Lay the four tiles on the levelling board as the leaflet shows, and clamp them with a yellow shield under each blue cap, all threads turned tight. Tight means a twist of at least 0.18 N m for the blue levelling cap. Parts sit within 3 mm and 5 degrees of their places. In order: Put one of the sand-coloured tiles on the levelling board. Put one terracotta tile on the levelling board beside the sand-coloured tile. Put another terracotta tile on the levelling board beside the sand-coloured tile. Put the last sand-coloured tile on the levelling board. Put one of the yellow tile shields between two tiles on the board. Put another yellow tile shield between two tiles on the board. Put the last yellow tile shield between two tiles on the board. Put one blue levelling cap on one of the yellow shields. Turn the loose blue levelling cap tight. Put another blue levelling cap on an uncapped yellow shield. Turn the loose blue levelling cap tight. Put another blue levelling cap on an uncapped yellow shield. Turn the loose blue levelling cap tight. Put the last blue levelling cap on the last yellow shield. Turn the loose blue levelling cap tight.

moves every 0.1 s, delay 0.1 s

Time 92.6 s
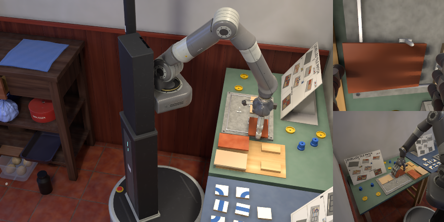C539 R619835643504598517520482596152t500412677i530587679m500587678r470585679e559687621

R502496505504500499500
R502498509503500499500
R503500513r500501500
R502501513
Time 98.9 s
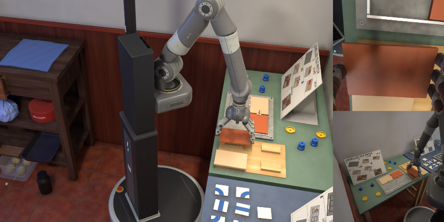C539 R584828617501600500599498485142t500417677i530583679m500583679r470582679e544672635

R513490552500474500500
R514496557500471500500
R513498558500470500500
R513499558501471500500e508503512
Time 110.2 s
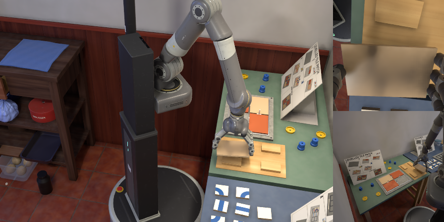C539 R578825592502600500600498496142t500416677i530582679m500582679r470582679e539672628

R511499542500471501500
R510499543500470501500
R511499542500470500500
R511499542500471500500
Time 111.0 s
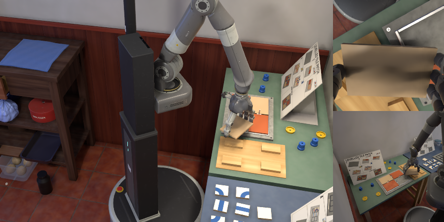C539 R588825629500600499563501578142t500416677i530582679m500582679r470582679e540670640

R509501537500474500500
R508502531500478500500
R506505522501485500500
R503509512501492500500
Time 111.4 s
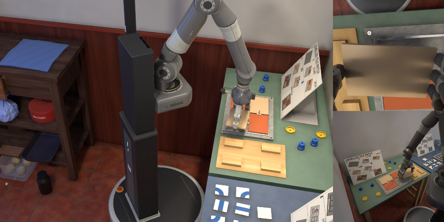C539 R592825646500600499527501596142t500416677i530582679m500582679r470582679e543671644

R501509504
R501504501500499500500
hold
hold
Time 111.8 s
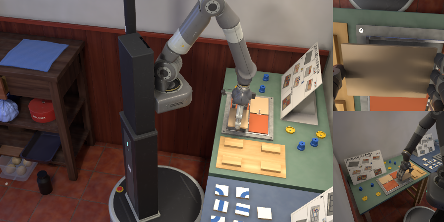C539 R593829649499600499519501598142t500416677i530582679m500582679r470582679e547673644

R499503500501501499500
R499507500
R500512499500501500500
R501514500500501500500
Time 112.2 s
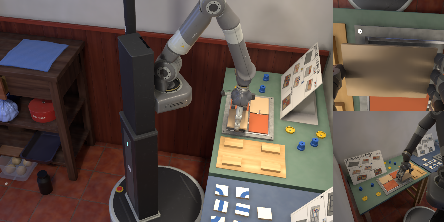C539 R593831649500600500520500598142t500416677i530582679m500582679r470582679e548673644

R501514500
R500512499
R500510500
R500506500
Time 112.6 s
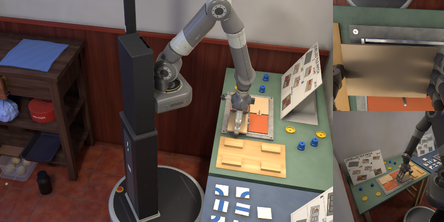C539 R593837649500600500521500598142t500416677i530582679m500582679r470582679e554677643

R500502500
R499500500
hold
hold
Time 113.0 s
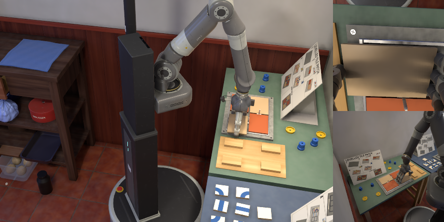C539 R593839649500600500521500598142t500416677i530582679m500582679r470582679e556678644

R500500500t500522504i500489502m500489502r500488502
Rt500507502i500496501m500496501r500496501
Rt500499500i500501500m500501500r500501500
Rt500498500i500502500m500502500r500502500
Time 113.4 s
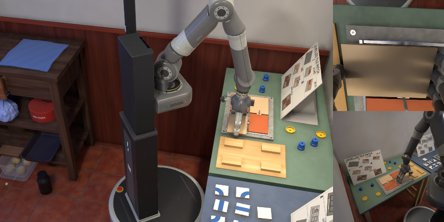C539 R593839649500600500521500598144t500415677i530582679m500582679r470582678e556678644

Rt500497500i500503500m500503500r500503500
R500499500i500503501m500503501r500503501
Ri500501501m500502501r500501501
Rt500498500i500501500m500501500r500501500
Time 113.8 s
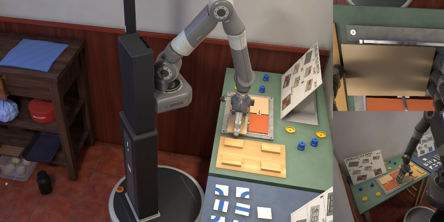C539 R593839649500600500521500598151t500412677i530587679m500587679r470587679e556678644

hold
R500496499504500499500i500501499m500501499r500501499
R499492498509500498500i500502499r500501499
R499490496512500497500e483498462
R500490496512500497500r500501500e482500464
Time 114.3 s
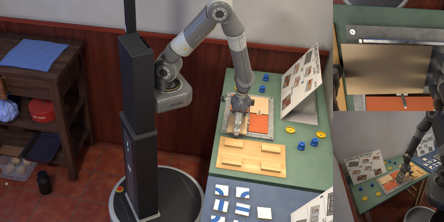C539 R593837649501600506521494598152t500410676i530587679m500587678r470587678e553678637

R500493498510500498500
R500495499507500499500t500499499
R501496501506500499500
R501496504505500499500
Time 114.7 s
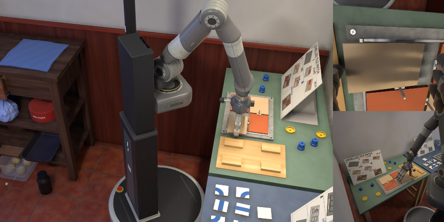C539 R593834648504598520520480596152t500410676i530588678m500588678r470588678e547678624

R501498508
R502500512
R503500514t500501501
R503500513t500502501
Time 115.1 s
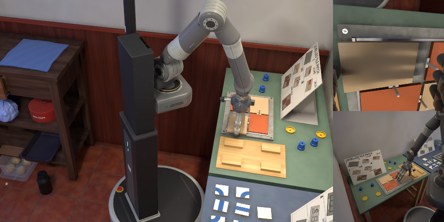C539 R593833651505597524520476595152t500408675i530588678m500588678r470588678e546678622

R502500510
R502500508t500503501
R501500506
R501500505t500503501
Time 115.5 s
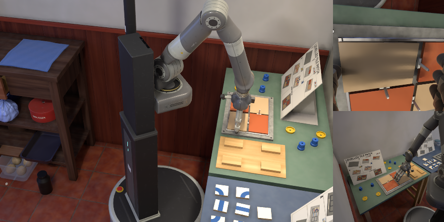C539 R594833656505597524520476595152t500408675i530588678m500588678r470588678e548678625

Rt500503501
R500500501t500502501
Rt500500501
Rt500499500
R500499500
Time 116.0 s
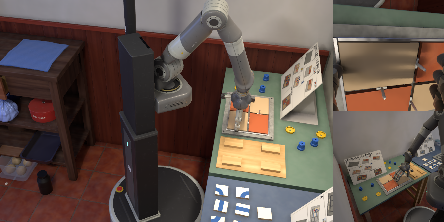C539 R595833657505597524520475595152t500410676i530588678m500588678r470588678e548678625

R500495500
R500489499
R500483501499500500500
R500480504496500501500
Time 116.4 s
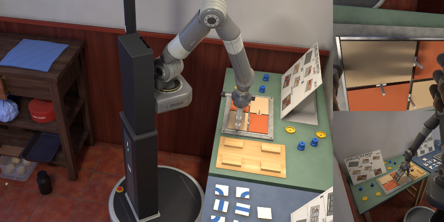C539 R595829657505597524520476595152t500410676i530588678m500588678r470588678e546676626

R501484509492500502500
R503490514489500503500e500492535
R504494515489500503500
R503495512490500502500
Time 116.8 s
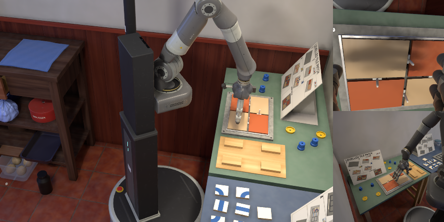C539 R595823661502599511521488597152t500410676i530588678m500588678r470588678e542671638

R501496510492500501500
R501497508494500501500
R501498504
hold
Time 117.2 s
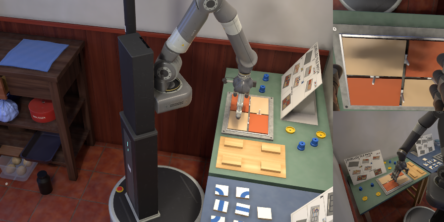C539 R596822665501600501521499598152t500410676i530588678m500588678r470588678e543670648

hold
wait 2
Ri500504498m500501500r500504498
Rt500499500i500514494r500515494
Rt500498500i500526487m500502500r500526487
